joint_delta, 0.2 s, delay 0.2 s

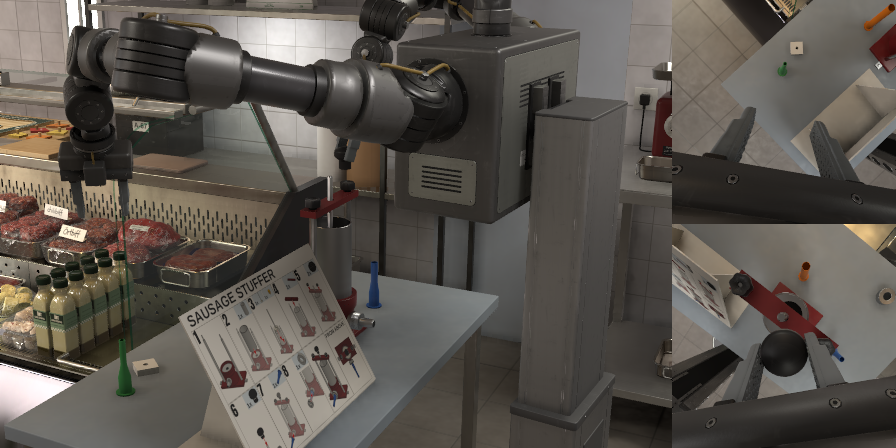R joints 119 33 -110 134 -58 3 -45, 432 -150 411, 16 24 -96, 83 -56 0, 44. L joints 121 61 -122 99 -62 18 -98, 549 415 412, 24 -28 -93, -76 -65 0, 60. Torso joints 935. Base. Camera -587 1459 842, 52 -80 -29, -84 -54 0

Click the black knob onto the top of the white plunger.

R484475504472504490496490 B500500500
